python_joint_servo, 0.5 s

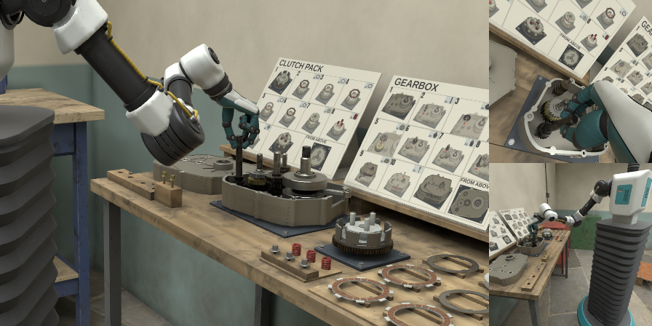R joints 7 39 104 4 -93 64, 428 -505 164, 1 -2 -100, 48 -88 3, 7, tips 15 33 124, 25 55 125, 6 55 125, -10 43 56, -22 42 51. Torso joints 453. Base. Camera -1330 -588 534, 97 4 -23, 5 -100 3
arm.servo_j([0.118, 0.676, 1.821, 0.077, -1.616, 1.118])
arm.gripper.move(0.007)
arm.move_thumb(0.015, 0.033, 0.124)
arm.move_index(0.025, 0.055, 0.125)
arm.move_middle(0.006, 0.055, 0.125)
arm.move_ring(-0.010, 0.043, 0.056)
arm.move_little(-0.022, 0.042, 0.051)
torso.move(0.453)
base.move(0.000, 0.000, 0.000)

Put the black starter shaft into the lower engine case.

arm.servo_j([0.117, 0.674, 1.815, 0.074, -1.610, 1.117])
arm.gripper.move(0.012)
arm.move_thumb(0.015, 0.029, 0.124)
arm.move_index(0.024, 0.058, 0.125)
arm.move_middle(0.006, 0.059, 0.125)
arm.move_ring(-0.011, 0.042, 0.056)
arm.move_little(-0.021, 0.041, 0.051)
